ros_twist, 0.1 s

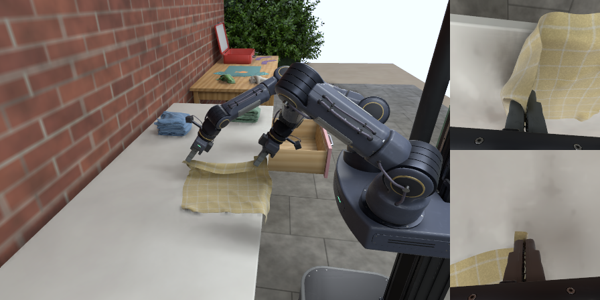R 734 -105 892, 58 2 -82, 3 -100 0, 2. L 461 -111 893, 52 2 -85, -3 100 0, 2. Base. Camera 379 878 1457, 18 -87 -46, -98 -19 -3

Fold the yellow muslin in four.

right_twist: {linear: {x: 0.000, y: -0.070, z: -0.074}, angular: {x: 0.01, y: 0.14, z: 0.00}}
right_gripper: {position: 0.003}
left_twist: {linear: {x: 0.005, y: -0.076, z: -0.063}, angular: {x: -0.07, y: 0.08, z: 0.02}}
left_gripper: {position: 0.003}
cmd_vel: {linear: {x: 0.000, y: 0.000}, angular: {z: 0.00}}
